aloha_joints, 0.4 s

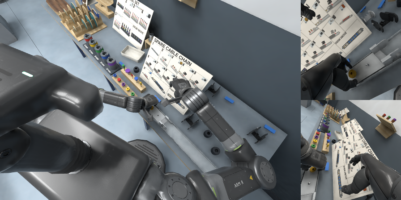R joints 52 45 -55 129 47 -70 32, 410 -79 208, 14 11 -98, 76 63 17, 76, tips 15 1 124, 24 92 126, 7 92 125, -10 41 66, -22 39 60. L joints 37 28 -75 120 8 -85 58, 351 28 34, 3 8 -100, -94 34 -1, 24, tips 14 -20 124, 15 -74 126, 7 -44 74, -10 -40 66, -21 -39 59. Torso joints 396. Base. Camera 48 -163 817, 39 25 -88, 49 -87 -3
[0.639, 0.483, -1.311, 2.094, 0.148, -1.481, 1.018, 0.25, 0.014, -0.020, 0.124, 0.015, -0.074, 0.126, 0.007, -0.044, 0.074, -0.010, -0.040, 0.066, -0.021, -0.039, 0.059, 0.902, 0.790, -0.967, 2.246, 0.824, -1.215, 0.565, 0.79, 0.015, 0.001, 0.124, 0.024, 0.092, 0.126, 0.007, 0.092, 0.125, -0.010, 0.041, 0.066, -0.022, 0.039, 0.060, 0.396, 0.000, 0.000, 0.000]

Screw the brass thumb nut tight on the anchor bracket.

[0.605, 0.530, -1.281, 2.139, 0.179, -1.423, 1.039, 0.25, 0.015, -0.020, 0.124, 0.015, -0.074, 0.126, 0.006, -0.044, 0.073, -0.010, -0.040, 0.066, -0.021, -0.039, 0.059, 0.903, 0.790, -0.967, 2.246, 0.824, -1.215, 0.565, 0.80, 0.015, 0.001, 0.124, 0.024, 0.092, 0.126, 0.007, 0.092, 0.125, -0.010, 0.041, 0.066, -0.021, 0.039, 0.060, 0.396, 0.000, 0.000, 0.000]
